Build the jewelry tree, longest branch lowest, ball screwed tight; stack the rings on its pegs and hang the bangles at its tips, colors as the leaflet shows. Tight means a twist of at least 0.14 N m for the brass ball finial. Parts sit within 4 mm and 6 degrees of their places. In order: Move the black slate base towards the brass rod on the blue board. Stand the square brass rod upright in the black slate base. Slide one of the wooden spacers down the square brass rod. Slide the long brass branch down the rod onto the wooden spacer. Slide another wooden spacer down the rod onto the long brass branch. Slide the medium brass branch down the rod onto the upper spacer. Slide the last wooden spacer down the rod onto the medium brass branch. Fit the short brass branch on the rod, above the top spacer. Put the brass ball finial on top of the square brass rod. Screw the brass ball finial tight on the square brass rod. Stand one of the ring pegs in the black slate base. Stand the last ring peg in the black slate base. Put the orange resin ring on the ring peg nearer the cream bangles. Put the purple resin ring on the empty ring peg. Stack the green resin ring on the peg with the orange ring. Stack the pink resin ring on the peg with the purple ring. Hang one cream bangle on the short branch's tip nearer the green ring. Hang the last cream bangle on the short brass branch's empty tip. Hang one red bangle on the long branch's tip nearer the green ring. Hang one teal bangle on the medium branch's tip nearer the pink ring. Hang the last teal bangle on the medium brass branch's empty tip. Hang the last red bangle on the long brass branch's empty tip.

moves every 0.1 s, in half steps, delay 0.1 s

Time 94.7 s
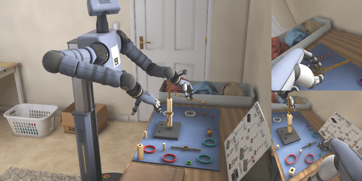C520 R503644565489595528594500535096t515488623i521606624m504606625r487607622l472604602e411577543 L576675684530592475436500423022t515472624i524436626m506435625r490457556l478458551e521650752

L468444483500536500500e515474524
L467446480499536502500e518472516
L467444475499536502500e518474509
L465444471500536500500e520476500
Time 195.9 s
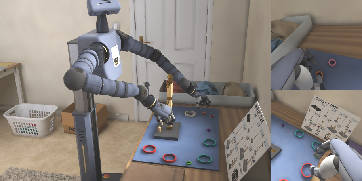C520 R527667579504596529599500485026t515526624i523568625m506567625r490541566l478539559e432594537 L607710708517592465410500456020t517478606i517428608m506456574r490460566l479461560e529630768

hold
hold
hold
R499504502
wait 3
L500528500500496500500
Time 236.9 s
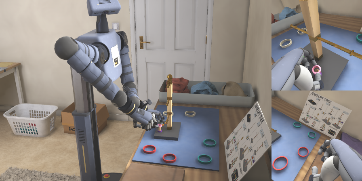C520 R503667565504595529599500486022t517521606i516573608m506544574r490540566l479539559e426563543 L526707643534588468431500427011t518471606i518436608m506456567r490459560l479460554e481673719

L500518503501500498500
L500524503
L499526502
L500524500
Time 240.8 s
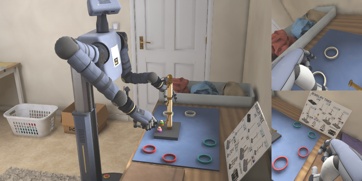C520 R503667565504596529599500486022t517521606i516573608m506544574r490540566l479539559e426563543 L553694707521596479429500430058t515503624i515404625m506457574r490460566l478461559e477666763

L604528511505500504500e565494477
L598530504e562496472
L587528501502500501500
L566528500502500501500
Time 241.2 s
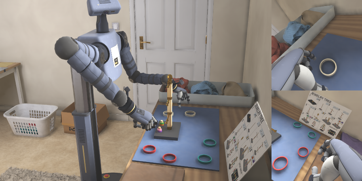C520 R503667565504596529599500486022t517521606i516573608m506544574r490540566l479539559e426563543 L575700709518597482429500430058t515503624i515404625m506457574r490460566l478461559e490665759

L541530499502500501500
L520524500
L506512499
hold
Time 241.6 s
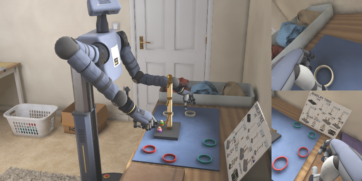C520 R503667565504596529599500486022t517521606i516573608m506544574r490540566l479539559e426563543 L583705710517597483429500430058t515503624i515404625m506457574r490460566l478461559e496665755

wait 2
Li500499500
Lt500502500i502497500m499499511
Lt500505500i506493500m499485535
Lt500508499i507492499m499463547
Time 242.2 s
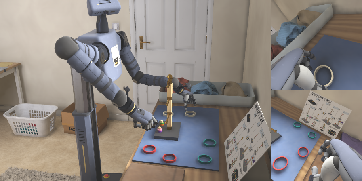C520 R503667565504596529599500486022t517521606i516573608m506544574r490540566l479539559e426563543 L583705709517597483429500430059t515503624i515403625m506457577r490460566l478461559e496665755

Lt500507499i506494499m501443537
Lm501458517
Li502498499m501473502
Lm501488499
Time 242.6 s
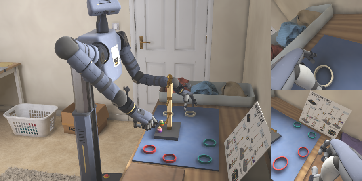C520 R503667565504596529599500486022t517521606i516573608m506544574r490540566l479539559e426563543 L583705709517597483429500430096t515512623i523395625m506406626r490460566l478461559e496665755

hold
Lt500497501i500501501m500500499
L500508500t500491501i500509501m500505500
L500516500
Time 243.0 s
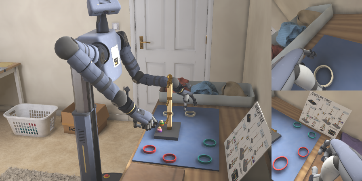C520 R503667565504595529599500486022t517521606i516573608m506544574r490540566l479539559e426563543 L583705709517597483429500430096t515512623i524395624m507395625r490460566l478461559e496665755

L500528500m500506500
L500540500t500499500m500502500
L500544500t500492501i500504501m500506500r500500499l501500499
L500540500t500499500i500500501m500502500r500500501l501500501
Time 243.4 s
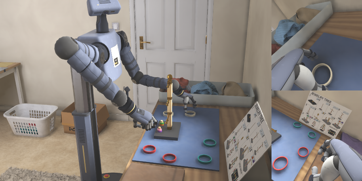C520 R503667565504595529599500486022t517521606i516573608m506544574r490540566l479539559e426563543 L583710709517597483429500430086t515503624i524404625m506401625r490460566l478461559e495666754

L500528500t500501500i500499500r500500501
L500514500l500500501
hold
Lt500499500m500501501r500500499
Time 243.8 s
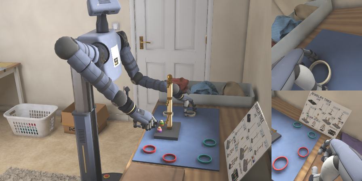C520 R503667565504596529599500486022t517521606i516573608m506544574r490540566l479539559e426563543 L583715709517597483429500430083t515502624i524404626m506404625r490460567l479461560e494666752

Lt500495500i500505500m500506501
hold
Lt500496500i500505500m500505500
L498506499t500496500i500505500m500505500
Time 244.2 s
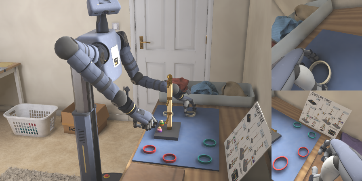C520 R503667565504596529599500486022t517521606i516573608m506544574r490540566l479539559e426563543 L583715710518597483429501430076t515498625i524408625m507406625r490460566l479461560e494666752

Lt500496500i500505500m500505500
Lt500496500i500505500m500505500
Lt500496500i500505500m499505500
Lt500501500i500500501m499505500
Li500499500m499505500
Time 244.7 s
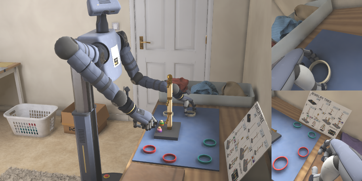C520 R503667565504595529599500486022t517521606i516573608m506544574r490540566l479539559e426563543 L583715710518597483429500430069t515495624i524413626m507410625r490460566l479461560e494666752

Lm500505501
Li500498500m500505501
Li500498500
Lm500505500
Li500499500
Lm499505500
Lt500489500i500504500l500500499
Lt501472498i499513500m499512498r500500497l500500498
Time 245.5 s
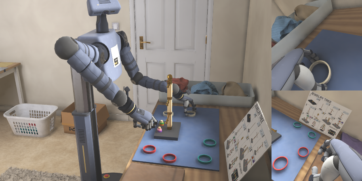C520 R503667565504595529599500486022t517521606i516573608m506544574r490540566l479539559e426563543 L583715710518597483429501430070t515496624i524410626m507414625r490460566l479461560e494666752

Lt503457492i498521499m499521496l501500497
Lt503457490i498520498m499524494r500500497
Lt503456489i498522498m499526494r500500497l501499497
Li498523497m499527494r500500497
Lr500500497l500500498
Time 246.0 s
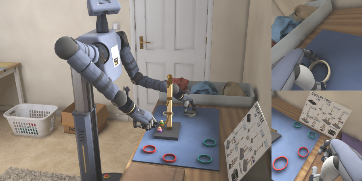C520 R503667565504595529599500486022t517521606i516573608m506544574r490540566l479539559e426563543 L583715709518597483429501430063t515491625i524413626m506413625r490460562l479461556e494666752

Lr500500497l500500498
L497490500e506494512
L496462499496500502500r500499498l500499498
L492438494486502502500
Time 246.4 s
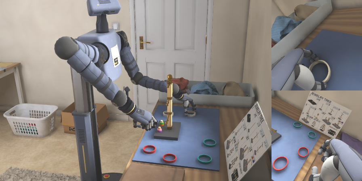C520 R503667565504595529599500486022t517521606i516573608m506544574r490540566l479539559e426563543 L583715709517597483429500430063t515492625i523414626m505414625r490460559l479460553e495666753

L480430490475504503500
L474434485466504505500t502455488i499521497r499499498l500499499
L472442484464504505500
L472450484464504505500e481494528
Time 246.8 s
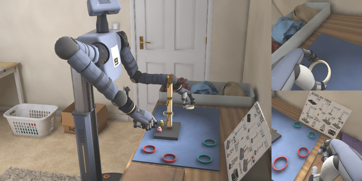C520 R503667565504595529599500486022t517521606i516573608m506544574r490540566l479539559e426563543 L579700706515593466427487432063t515492625i523415625m505414625r490459557l479459552e492665758

L472454484464504505500t502455488m501525494r500498499l500499499
L475454483461504505500
L475454483461506505500
L474454485464506505500
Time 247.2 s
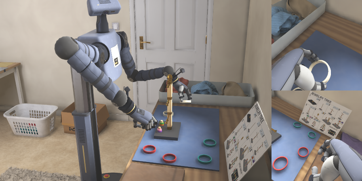C520 R503667565504595529599500486022t517521606i516573608m506544574r490540566l479539559e426563543 L573688702510580441427466441063t515492625i524415625m507414625r490457556l478458551e487664764

L474456485464504505500
L475458483462504504500
L476458482462504504500
L475458483461504505500
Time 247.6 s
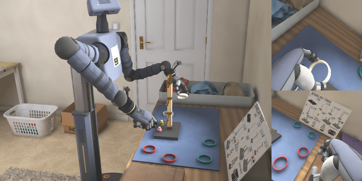C520 R503667565504595529599500486022t517521606i516573608m506544574r490540566l479539559e426563543 L567677697505560420426449456063t514492625i524415625m507414625r490457556l478458551e481664766

L475456483461506505500
L473456482464506505500
L474458481464504505500
L474458481462504504500
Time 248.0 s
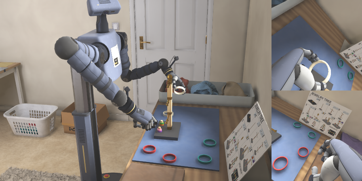C520 R503667565504595529599500486022t517521606i516573608m506544574r490540566l479539559e426563543 L561666693500535406427436476063t514492625i524415625m507414625r490457556l478458551e475665766

L473456479462504504500
L473454479464504505500
L471454478464506505500
L473458477464506505500
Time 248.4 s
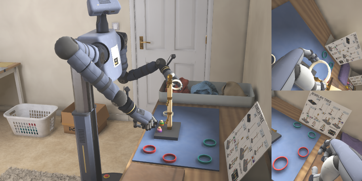C520 R503667565504595529599500486022t517521606i516573608m506544574r490540566l479539559e426563543 L555654688497508400429430497063t514492625i524415625m507414625r490457556l478458551e469667763

L473462469466504505500
L478472466478502503500
L483488462490502500500t505455489i497520498
L490498470
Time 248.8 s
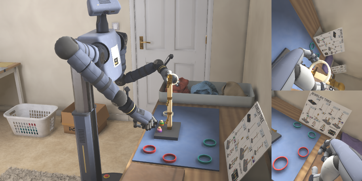C520 R503667565504596529599500486022t517521606i516573608m506544574r490540566l479539559e426563543 L549645682494484401431429515063t514492625i524415625m507414625r490457556l478458551e465670757

hold
L501502498499500502500
hold
hold
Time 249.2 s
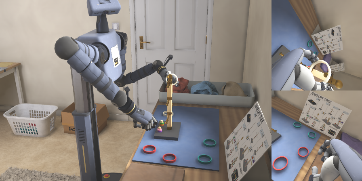C520 R503667565504596529599500486022t517521606i516573608m506544574r490540566l479539559e426563543 L548644678494483402431429517063t515492625i524415625m507415625r490457556l478458551e465670755

L496504492
L494502478501500498500
L493502470503500500500
L493502470503500500500
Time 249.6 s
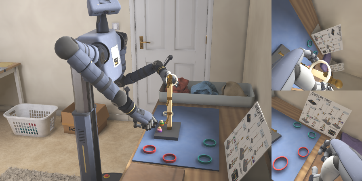C520 R503667565504596529599500486022t517521606i516573608m506544574r490540566l479539559e426563543 L547644675494483402431429517063t515492625i524415625m507415625r490457556l478458551e465671754

L493504472
L494508478
L496512485
L498516493503500500500t502455488
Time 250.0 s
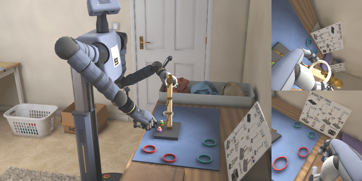C520 R503667565504596529599500486022t517521606i516573608m506544574r490540566l479539559e426563543 L546644669493484401431429516063t515492625i524415625m507415625r490457556l478458551e465672750

L498514499
hold
hold
R500502500500498500500i500501500 Lt502457490i498520498m499524494
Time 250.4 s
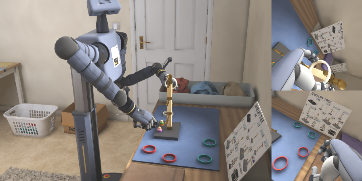C520 R503667565504596529599500486022t517521606i516573608m506544574r490540566l479539559e426563543 L545647668493485401431429515063t515492625i524415625m507414625r490457556l478458551e464672750

R497506490502490501500t499492504i499509505 Lt501479498i499510500m500512498
R493508482503482502500t499488512i499516516 Lt500501500i500499500m501500500
R491510476503474502500t499481516i499519516 Lt500502500i500498500m500498500
R491514476506468502500t502484513 Lt500502500i500497500m500497500
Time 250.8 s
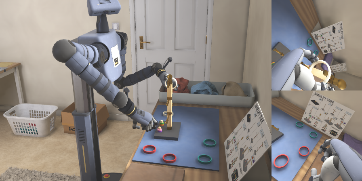C520 R503667563501595531600501493034t516514612i515582616m506544574r490540566l479539559e422567543 L546647668493485401431429515065t515493625i524414626m507414625r490457556l478458551e464672750

R491516486506466502500t501490506i500506502 Lt500502500i500496500m500496500
R492516497503464502500t500497502 Lt500509499i500492500m500492500r500502502l500502502
R497518518502464501500t499498500i500502500 Lt500511499i500489500m500489500r500501504l500501502
R500518540500464500500t498499500 Lt500508500i500493500m500493500r500503505l501502505
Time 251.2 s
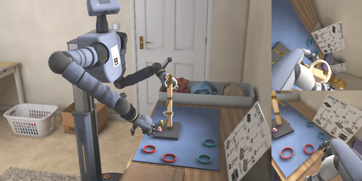C520 R500670560492594533598502519056t517499625i515595625m506544574r490540566l479539559e419578541 L545647668493486401431429515074t515498624i524409626m507409625r490457556l478458551e464672750

R504518568498466499500 Lt500502500i500499500m500498500r500501506l501501503
R508520592494472498500 L501502506l501501505
R513518602492480497500 L503504525i500501500r500500504l500501504
R515514606494484495500 L508504549t500499500l501501503
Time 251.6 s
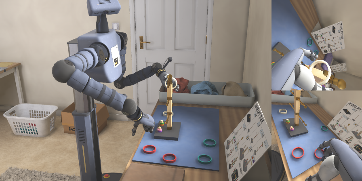C520 R501674573484595528590502543058t515498624i515597625m506544574r490540566l479539559e422587539 L546646669493485401431429515087t515505624i524403626m507402625r490460563l479460556e464672750

R516512608494488495500 L513496572r500500502l500500502
R516512605494494495500 L516484588
R517510603492496494500 L520470590r500500501
R516510605492496494500 L522460587
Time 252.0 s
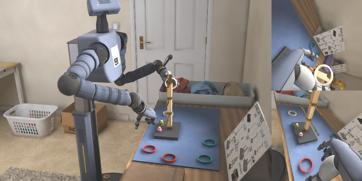C520 R504677597485596522586502551058t515498624i515597625m506544574r490540566l479539559e426602538 L548645683494486401431429515086t515504624i524403626m507402625r490460566l479461559e464669760

R519510604492498494500 L522456584
R520512603492500494500 L523454583
R520512603492500494500 L520456576
R520510603490500493500 L518462566
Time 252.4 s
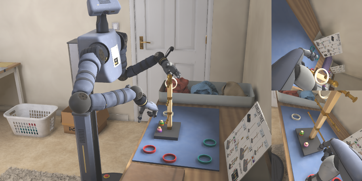C520 R508679620489598516585501552058t515498624i515597625m506544574r490540566l479539559e435626544 L553635702494486401431429515086t515504624i524403626m507402625r490460566l478461560e468663771

R519510604490498493500 L513472552
R521512604492498494500 L508482536
R523514603494500495500 L504492518e510498503
R523514603494500495500 Le508502496
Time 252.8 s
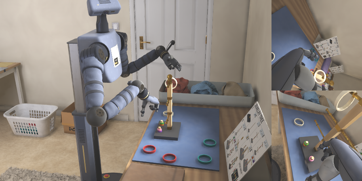C520 R512681643493599510585501553058t515498624i515597625m506544574r490540566l479539559e449650560 L556628714493486401431429515086t515504624i524403626m507402625r490460566l478461560e472659777

R524516601492500494500
R527518601492500494500
R528520602494500495500 L500502500
R532520600495500496500
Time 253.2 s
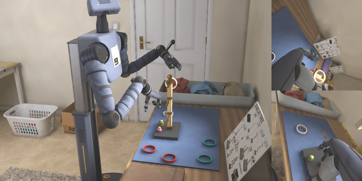C520 R518684665497600505585500553057t515498624i515597625m506544574r490540566l479539559e463663582 L556628715493485401431429515086t515504624i524403626m507402625r490460566l478461560e472660776

R538524596495500496500
R540528593495502496500
R546532588e543498583
R553536583500504497500e540490576
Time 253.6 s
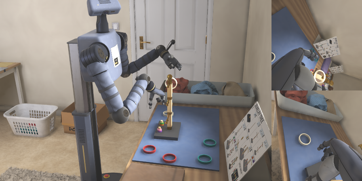C520 R526689686499600500585501552057t515498624i515597625m506544574r490540566l479539559e473667604 L556628715493485401431429515086t515504624i524403626m507402625r490460566l478461560e472660776

R559540578e546480568
R560542573501504498500e563464553
R554542561501506498500e567458541
R547540548e557458533
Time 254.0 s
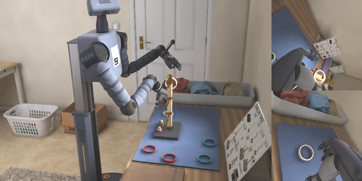C520 R538697704500600499587501550057t515498624i515597625m506544574r490540566l479539559e484662620 L556627715493485401431429515086t515504624i524403626m507402625r490460566l478461560e472659776

R531536531503502500500e543466523
R518530519503502500500e529476512
R508518506e515488504
hold
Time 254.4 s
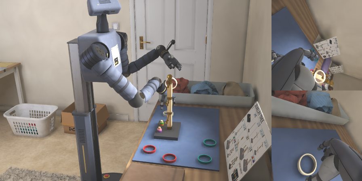C520 R545704712500600499588501548057t515498624i515597625m506544574r490540566l479539559e493655626 L556628715493485401431429515086t515504624i524403626m507402625r490460566l478461560e472660776

hold
hold
R500504500
hold
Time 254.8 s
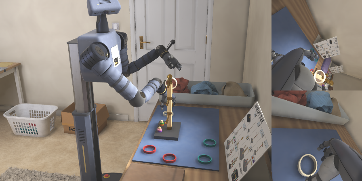C520 R546705712500600500588500548057t515498624i515597625m506544574r490540566l479539559e494654626 L556628715493485401431429515086t515504624i524403626m507402625r490460566l478461560e472660776

Rt500499500m500500501
Rt500497500i502503501m499501512
Rt500494500i505506500m498514535
Rt500492499i507507499m499537546
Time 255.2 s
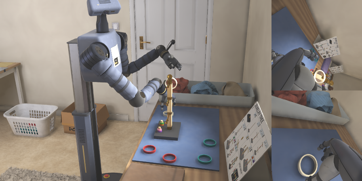C520 R546705713500600500588500548059t515496624i515598625m506543577r490540566l479539559e494654626 L556628715493485401431429515086t515504624i524403626m507402625r490460566l478461560e472660776

Rt500494499i507505499m501557537
Rt500496499m502543518
Rm501527502
Rm500512499
